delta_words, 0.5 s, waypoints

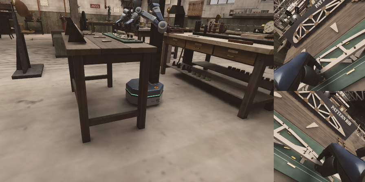R -227 128 2125, -1 100 0, -91 -1 -41, 2, tips 15 34 124, 17 57 126, 6 45 62, -10 42 56, -22 42 51. L -94 128 1832, -1 100 -1, 91 1 41, 2, tips 16 -33 124, 17 -56 126, 7 -45 63, -10 -43 56, -22 -41 51. Base. Camera 1067, 2 40 92, 100 -5 0

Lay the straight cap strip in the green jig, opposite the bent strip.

R right 19 down 20 away 10 tipright 1 close 2t503521493i503479491m500500500r500500500l500500500 L right 19 down 21 away 11 tipaway 1 close 2t504479492i503521490m500501500r500500500l501501501 B500500500
